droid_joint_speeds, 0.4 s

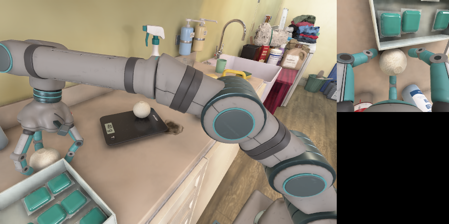R joints -36 41 2 46 16 83 -30, 609 435 46, -5 30 -95, 43 87 25, 89, tips 0 -55 179, 47 27 179, -47 27 179. Camera 140 429 446, 58 -61 -55, -69 -72 7

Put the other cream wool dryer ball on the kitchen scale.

[0.00, 0.01, 0.00, 0.00, 0.00, -0.01, 0.00, 0.55, 0.000, 0.014, -0.001, -0.016, -0.008, 0.000, 0.013, -0.008, 0.000]
